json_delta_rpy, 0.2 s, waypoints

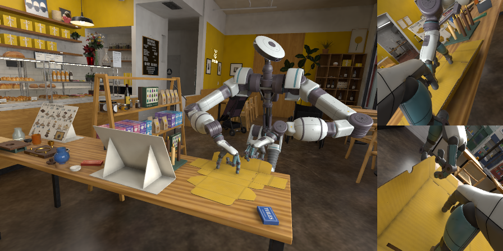R 698 -36 21, 15 1 -99, -2 100 1, 69, tips 21 -4 153, 21 116 155, 8 54 86. L 583 76 58, 15 -10 -98, -81 56 -18, 35, tips 24 -20 139, 24 -96 141, 8 -54 93. Base. Camera 1881 375 530, -84 -49 -21, -51 86 4

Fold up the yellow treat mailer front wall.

{"right": {"position": {"x": 0.6, "y": -2.0, "z": -20.0}, "rotation": {"roll": -0.4, "pitch": 0.4, "yaw": 0.0}, "grip": 0.45, "thumb": {"thumb_x": 1.0, "thumb_y": 8.0, "thumb_z": 1.0}, "index": {"index_x": 1.0, "index_y": -5.0, "index_z": 1.0}, "middle": {"middle_x": 0.0, "middle_y": 0.0, "middle_z": -4.0}}, "left": {"position": {"x": 27.1, "y": 2.8, "z": 12.0}, "rotation": {"roll": -1.5, "pitch": 1.3, "yaw": 4.0}, "grip": 0.27, "thumb": {"thumb_x": -1.0, "thumb_y": -3.0, "thumb_z": -2.0}, "index": {"index_x": 0.0, "index_y": -0.1, "index_z": 0.0}, "middle": {"middle_x": -0.2, "middle_y": 0.1, "middle_z": -0.4}}}
